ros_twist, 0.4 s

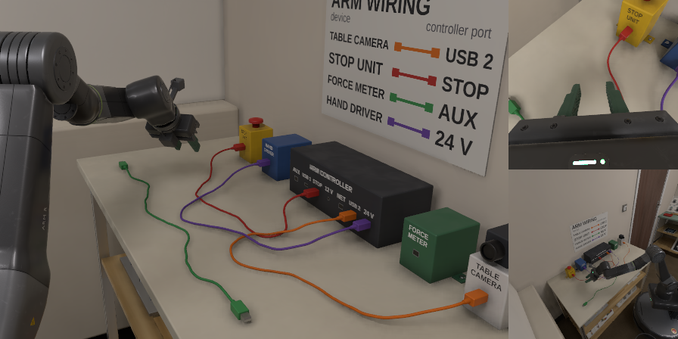R 786 135 81, 72 6 -70, 10 -100 1, 40. Base. Camera -271 -520 473, 86 38 -35, 41 -91 0

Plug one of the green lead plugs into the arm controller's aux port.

twist: {linear: {x: -0.036, y: 0.176, z: -0.011}, angular: {x: -0.01, y: 0.02, z: 0.69}}
gripper: {position: 0.040}
cmd_vel: {linear: {x: 0.000, y: 0.000}, angular: {z: 0.000}}
